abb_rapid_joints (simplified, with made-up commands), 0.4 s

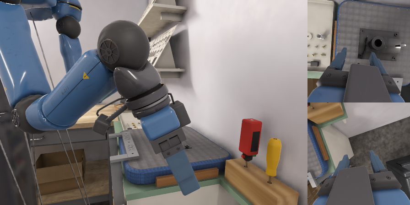R joints 34 21 102 16 -102 -34, 549 -459 200, 42 4 -91, 10 -99 0, 64. L joints -21 2 119 -15 -96 25, 504 111 162, 47 9 -88, 15 -99 -2, 72. Torso joints 804. Base. Camera 491 -733 368, 3 98 -17, 100 -3 1
T_ROB_R: MoveAbsJ [34.0,21.0,101.6,16.1,-102.3,-33.7], v10, fine, tool0;
T_ROB_R: g_MoveTo 64.2;
T_ROB_L: MoveAbsJ [-21.4,2.1,118.6,-15.1,-95.6,24.9], v10, fine, tool0;
T_ROB_L: g_MoveTo 72.2;
Set_torso [804.3];
Set_base [0.0,0.0,0.0];

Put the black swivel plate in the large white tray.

T_ROB_R: MoveAbsJ [34.0,20.9,101.8,16.1,-102.4,-33.6], v10, fine, tool0;
T_ROB_L: MoveAbsJ [-29.9,8.5,107.5,-22.5,-89.6,37.9], v200, fine, tool0;
Set_base [-0.1,0.0,0.0];
